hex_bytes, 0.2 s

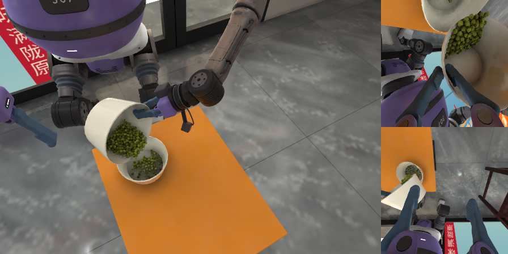R -305 385 213, 0 100 0, -98 0 -21, 100. L -133 547 408, -84 53 6, -22 -23 -95, 5. Camera 1159, 1 84 55, 100 -1 0

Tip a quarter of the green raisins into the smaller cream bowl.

80080080080080080000074B7968E7800800800FFA
